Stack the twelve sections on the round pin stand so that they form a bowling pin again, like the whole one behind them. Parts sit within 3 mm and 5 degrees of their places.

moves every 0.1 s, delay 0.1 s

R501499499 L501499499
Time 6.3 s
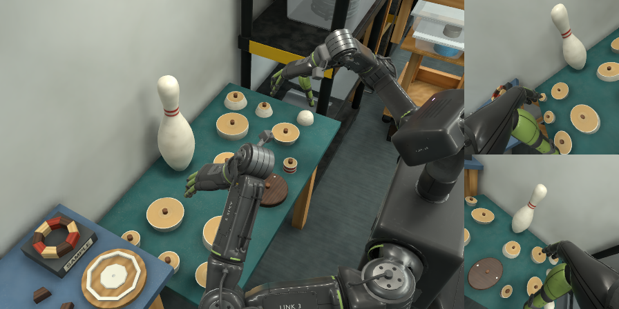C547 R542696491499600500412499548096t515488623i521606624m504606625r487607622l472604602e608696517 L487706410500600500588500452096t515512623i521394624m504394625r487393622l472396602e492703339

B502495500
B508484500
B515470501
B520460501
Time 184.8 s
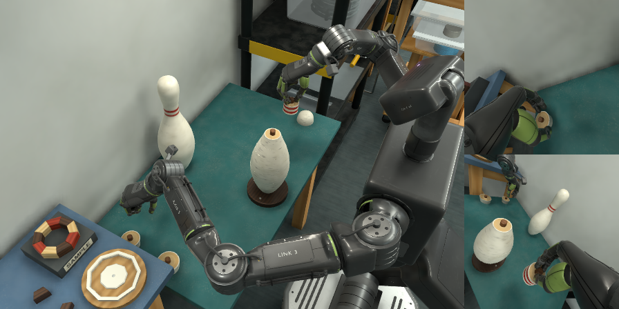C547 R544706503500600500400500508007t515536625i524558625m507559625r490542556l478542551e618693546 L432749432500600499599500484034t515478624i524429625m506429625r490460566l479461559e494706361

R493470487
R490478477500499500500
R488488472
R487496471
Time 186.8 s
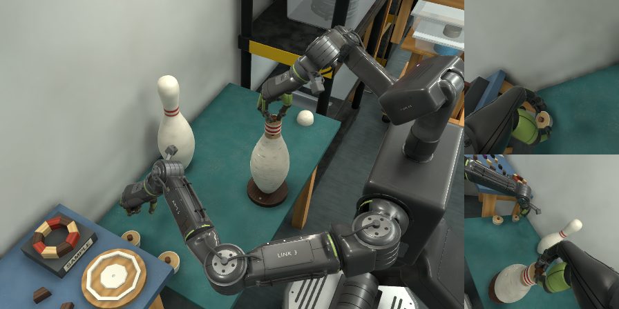C547 R527695469500600499400500505007t515536624i524558625m507559625r490542556l478542551e581680531 L432749432500600500599500484034t515478624i524429625m506429625r490460566l479461559e494705361

hold
hold
hold
R502499501
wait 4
R502500499
R502501499
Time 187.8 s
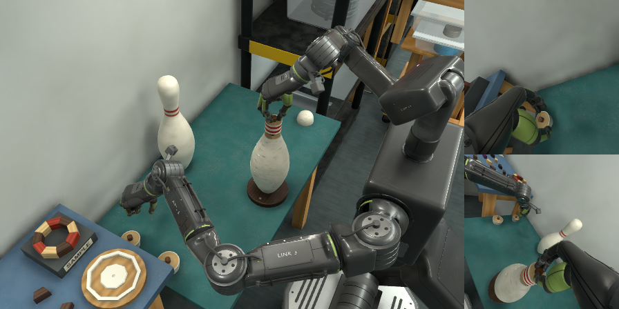C547 R527696470500600499400500505007t515536624i524558625m507559625r490542556l478542551e581680532 L432749432500600500599500484034t515478624i524429625m506429625r490460566l479461559e494705361

R501502500i498493497m499495498r500501500
R501502500
R501501500
R501501500
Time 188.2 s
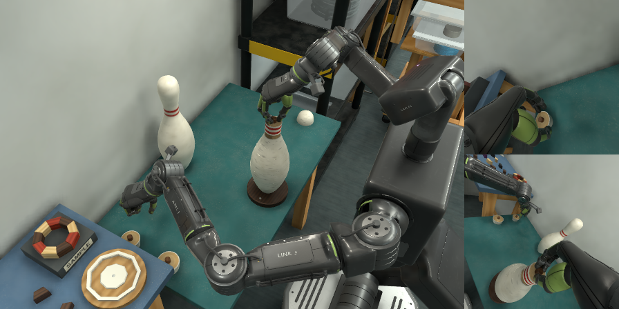C547 R527697470500600499400500505007t515536624i524558625m506559625r490543556l478542551e581681532 L432749432500600500599500484034t515478624i524429625m506429625r490460566l479461559e494705361

hold
R502501500
R502501500
R501502500
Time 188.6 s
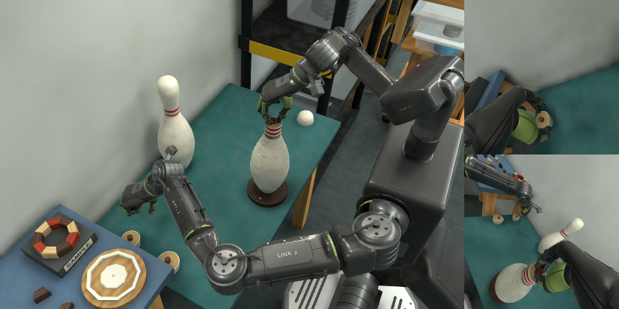C547 R528698469500600499400500505007t515536624i524558625m506559625r490543556l478542551e581681532 L432749432500600500599500484034t515478624i524429625m506429625r490460566l479461559e494705361

R500502500
R501502500
R501502500
R501502500
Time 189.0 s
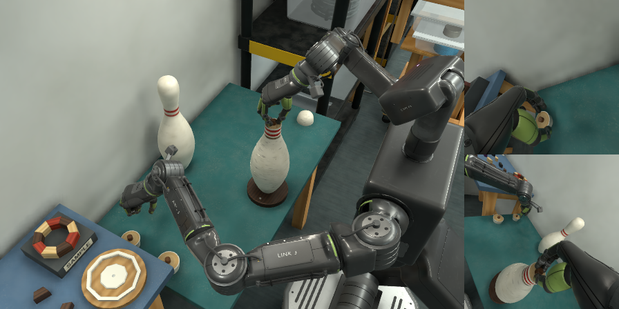C547 R527699469500600499400500505007t515536624i524558625m506559625r490543556l478542551e581682532 L432749432500600500599500484034t515478624i524429625m506429625r490460566l479461559e494705361

R501502500
hold
R501500500
R501501500
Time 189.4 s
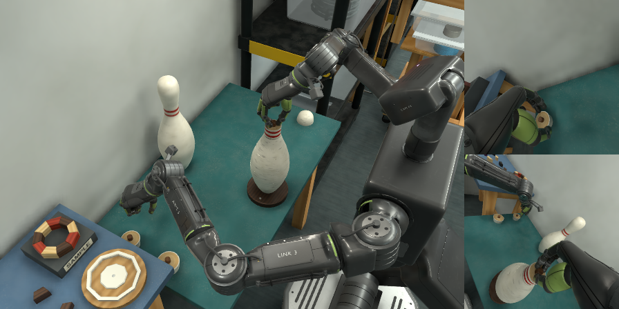C547 R527700469500600499400500505007t515536624i524558625m506559625r490543556l478542551e581682532 L432749432500600500599500484034t515478624i524429625m506429625r490460566l479461559e494705361

R501501500
R501501500
hold
R502500500
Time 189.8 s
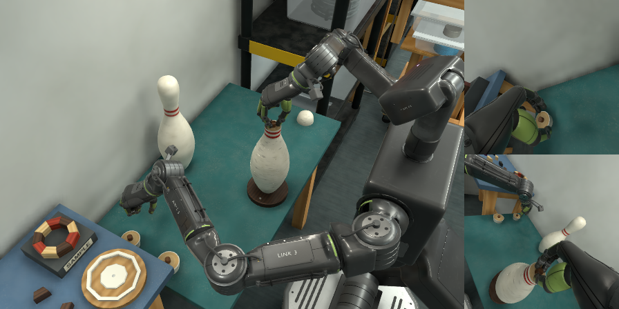C547 R527701469500600499400500505007t515536624i524558625m506559625r490543556l478542551e581683532 L432749432500600500599500484034t515478624i524429625m506429625r490460566l479461559e494705361

R501499500
R501499500
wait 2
Rt500511496
hold
Rt500506498i499496499m500498499
